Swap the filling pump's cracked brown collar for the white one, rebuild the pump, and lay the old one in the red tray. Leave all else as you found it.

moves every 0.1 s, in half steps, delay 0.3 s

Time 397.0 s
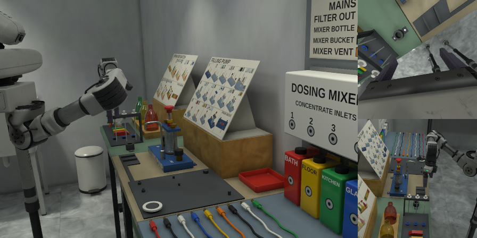C513 R424583620500600500494500400110e440541533

hold
R500494500
R500480500e500482500
R500464500e500464500
R500458500e500456500
R500464500e500460500
R500474500e502470499
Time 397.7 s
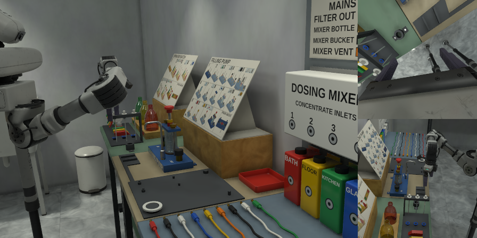C513 R424580620500600500494500400110e440539533

hold
hold
hold
hold
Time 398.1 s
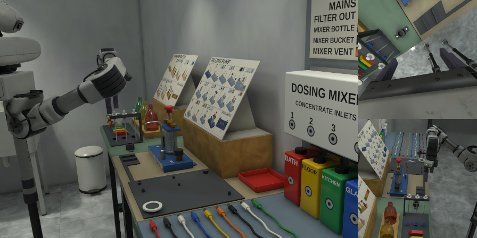C513 R424573620500600500494500400110e440531533

hold
hold
B502496503
B505490509
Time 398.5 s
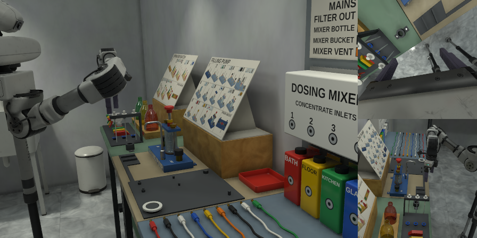C513 R424573620500600500494500400110e440530533

B508484514
B510478519
B513473523
B516469528
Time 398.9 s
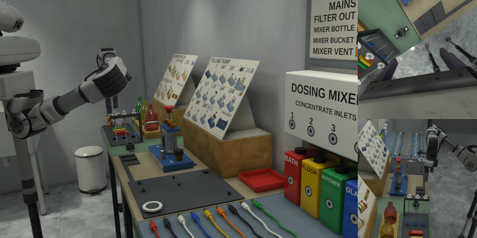C513 R424573619500600500496500400110e441530532

B518466531
B519463533
B520460535
B521459536
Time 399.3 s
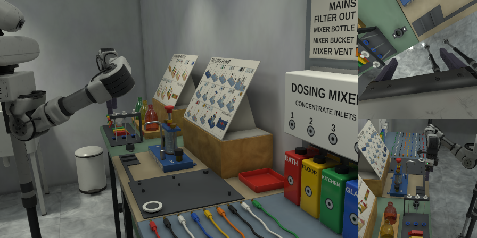C513 R425573616500600500503500400110e447530531

B521459536
B520460536
B519461535
B518464532
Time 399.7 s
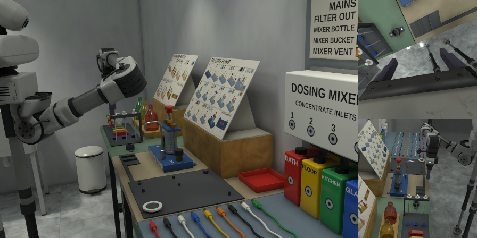C513 R426573611500600500514500401110e457530529

B517467529
B515471526
B512476522
B509481517
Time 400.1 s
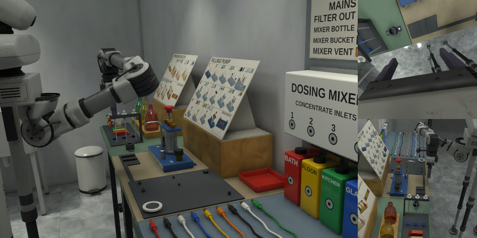C513 R428573607500600500524500403110e467530529

B507486511
B504492506
hold
hold
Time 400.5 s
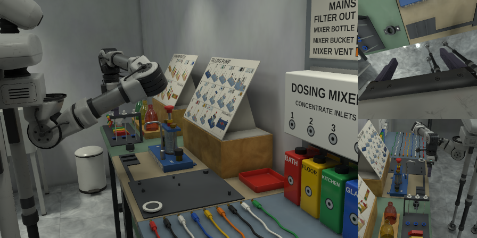C513 R429573605500600500530500405110e474530529

hold
hold
hold
hold
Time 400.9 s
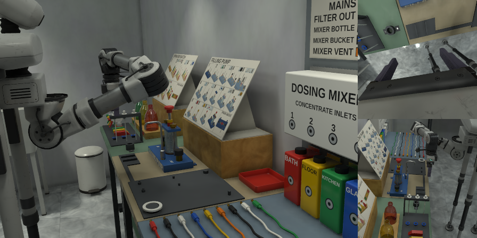C513 R429573605500600500531500405110e475530529

R518486498500500500460
R538472495498500501460
R565458492498500501460
R585450489
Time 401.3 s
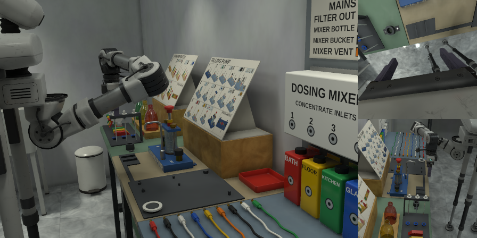C513 R429573605500600500531500405110e475530529

R603456486
R612468485501500497465
R616482486
R618494485e495490462
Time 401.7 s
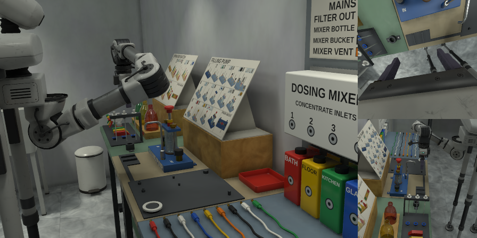C513 R445563602499600500530500405090e475531523

R612500485e490482467
R601498485e497496480
R575500490e502504493
R549502495
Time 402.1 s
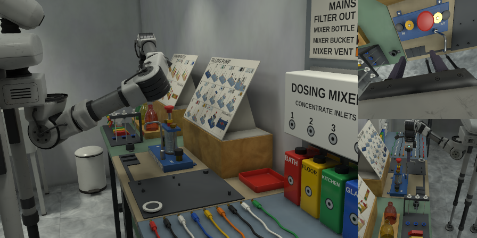C513 R470560599500600500530500405062e476532515

R523502498
hold
R500500500
hold
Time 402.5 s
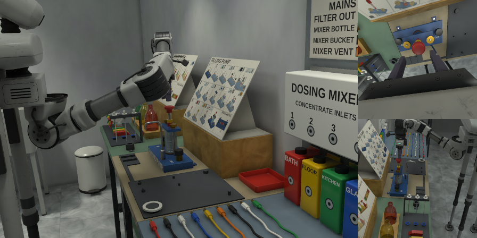C513 R484560597500600500530500405062e476532513

hold
hold
hold
R506508498500500500488
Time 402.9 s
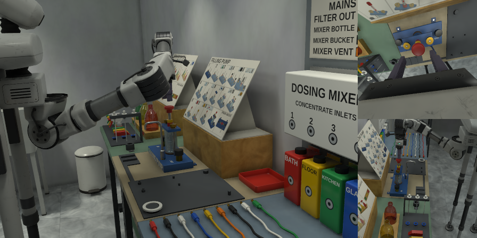C513 R485560597500600500530500405062e476532512

R511518496
R509532497
R504538499
R500536500
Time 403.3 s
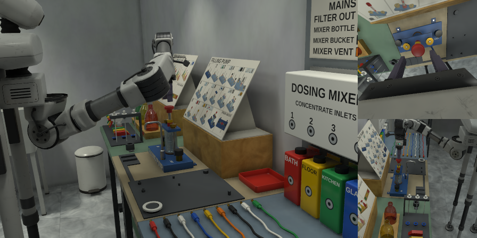C513 R485561596500600500530500405062e476532512

R500528500
R500516500
R500506500500500500460
R500504500500500500460
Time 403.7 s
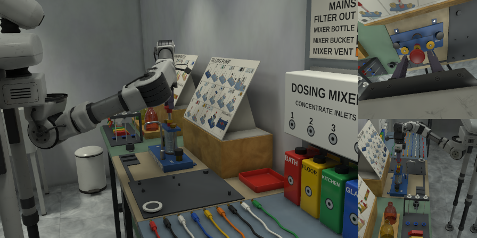C513 R486569596500600500530500405050e477536511

R500504500500500500461
hold
hold
hold
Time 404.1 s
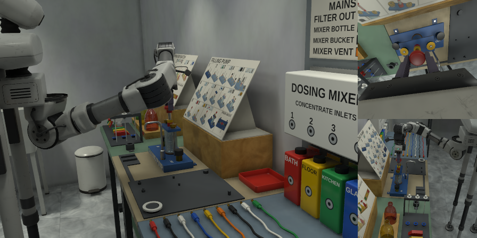C513 R486570596500600500530500405038e477537510

hold
hold
R500486500
R500468500
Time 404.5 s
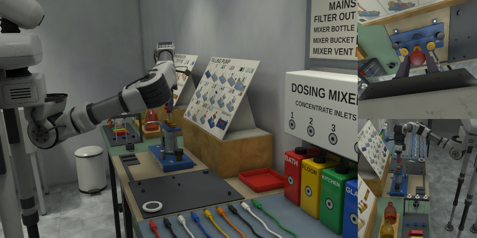C513 R486570596500600500530500405038e477537510

R500456500
R500452500
R499448498
R497440492
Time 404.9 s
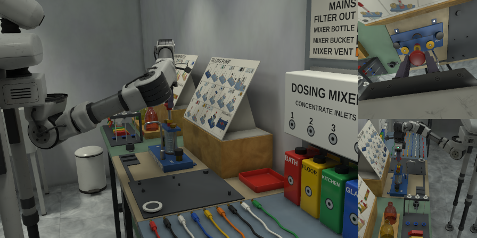C513 R486566596500600500530500405038e477535511

R494450472
R494466449
R491482427
R488496407e482502413
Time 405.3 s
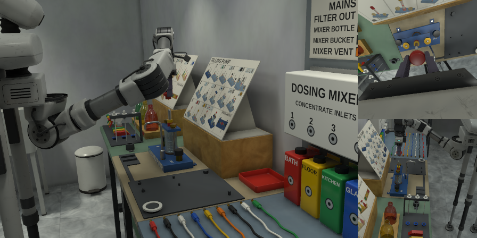C513 R486555595500600500530500405038e475530512

R486512390e465494389
R485526382e459504381
R484548389e451510382
R485574399499500503500e450524390
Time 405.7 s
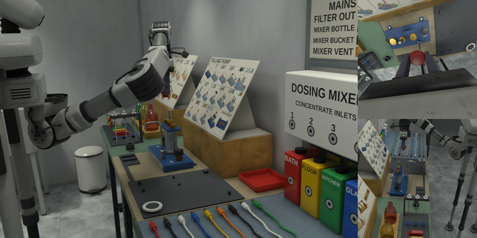C513 R484552577501600500530500405038e472529499

R490592412e459544409
R492602424e451534416
R491606429e447532423
R490604429e452546430
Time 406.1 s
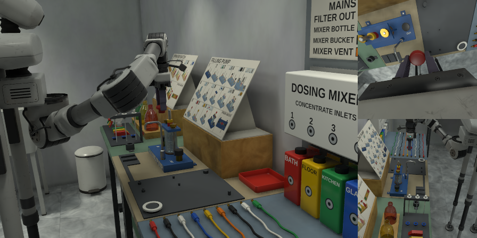C513 R480564554500600500530500405038e462531473

R492606431
R492606431
R492606435
R493602445
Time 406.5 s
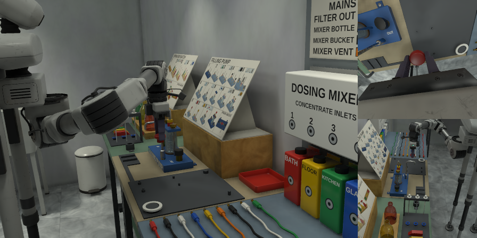C513 R478587539500600500530500405038e452541456

R495592463
R498576482
R498552494
R499528498
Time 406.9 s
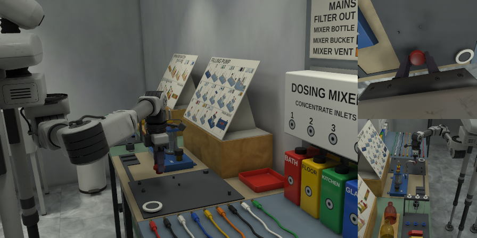C513 R477610526500600500531500405038e441556444

R499510498
R500504500
hold
R500504500501502502500
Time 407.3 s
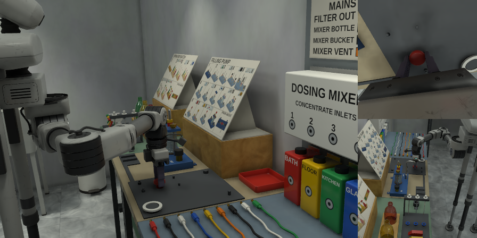C513 R476619525501600500531500405038e439562442

hold
hold
R500500500500500500500
hold
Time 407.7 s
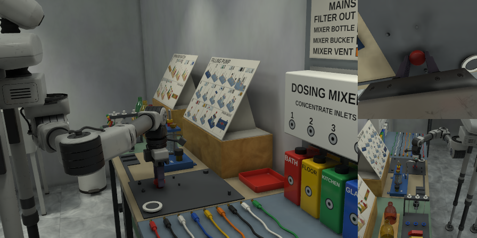C513 R476619525500600500530500405038e439562442

hold
hold
R500500500500500500513
hold
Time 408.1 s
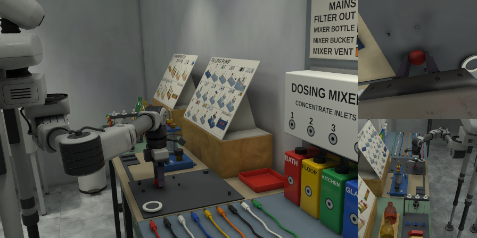C513 R476619525500600500530500405038e439562442

hold
hold
hold
hold
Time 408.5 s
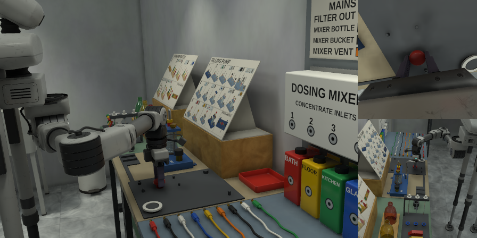C513 R476619525501600500530500405038e439562442

R501492502500508500500
R501472502500528500500
R501450508500552500490
R503432520498582501500
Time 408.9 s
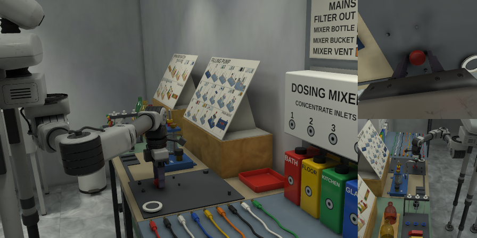C513 R476619525500600500529500404051e439562442

R504428535498602501500
R505436545500610500500
R506444551502610499500
R508448552500610500500
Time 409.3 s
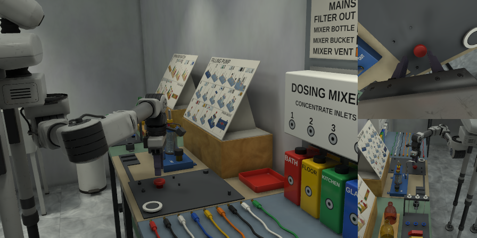C513 R477607528500600499482499402045e441555444

R506450553500612500500
R506450553499612498500e526454544
R507450550499612498500e534482541
R507452550500612500500e536488542
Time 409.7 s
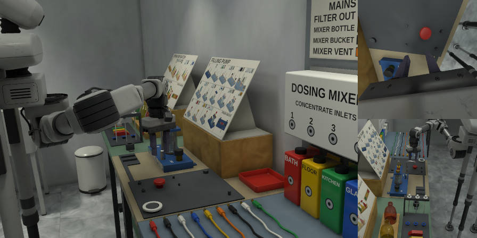C513 R478595539500600499416499446041e447540453

R506452553502610499500e533486545
R506452553499610498500e534488547
R509456554499612498500e535490551
R511462555500612500500e528480554
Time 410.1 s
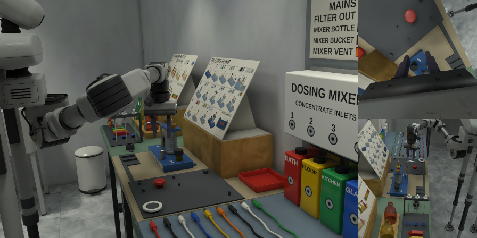C513 R480584550499600500404500527041e454532463

R513470559500612500500e528484556
R516478562499612498500e532494559
R519486563499610498500e532498561
R521492565499610498500e531502563
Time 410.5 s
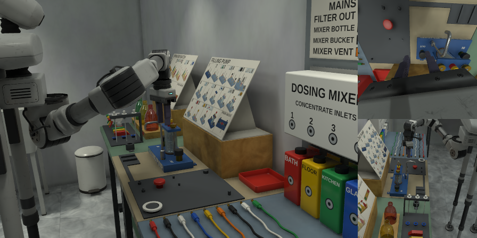C513 R482575562499600500455500589041e461529474

R522496567502608499500e524494561
R520502563502602499500e523502558
R516508550500588500500e517502547
R511522530500568500500e508498527
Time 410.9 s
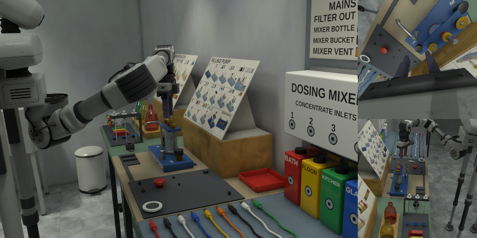C513 R486572576500600499535501594041e468528487

R505524515499546498500e500494511
R502514506
hold
R500500500502500499500
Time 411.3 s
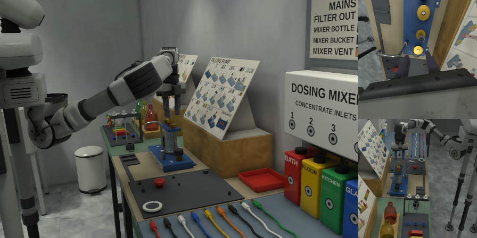C513 R489575585499600500582501558041e471527497

hold
hold
hold
hold
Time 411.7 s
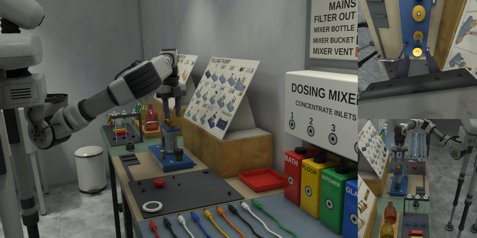C513 R489576585500600500585500553041e471527498

R500512500500500500495
R500524500
R500534500
R500538500
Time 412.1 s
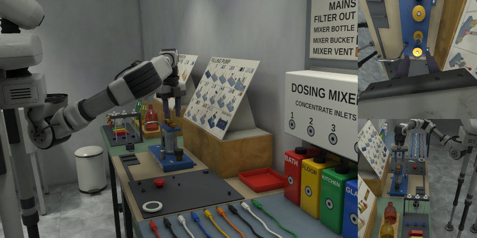C513 R489576585500600500584500554041e471527498

R500532500
R500520500
R500510500
hold
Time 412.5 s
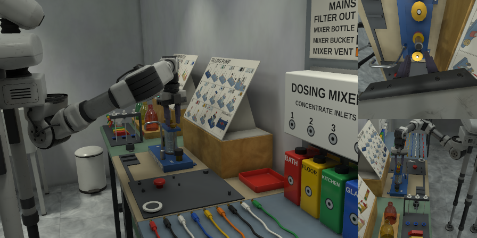C513 R489584585500600500585500553036e472530497

R500502500
R500502500500500500464
hold
hold
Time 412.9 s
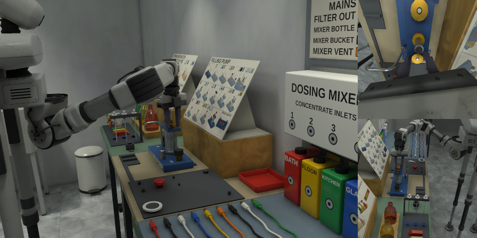C513 R489586585500600500584500554036e472531497

hold
hold
hold
hold
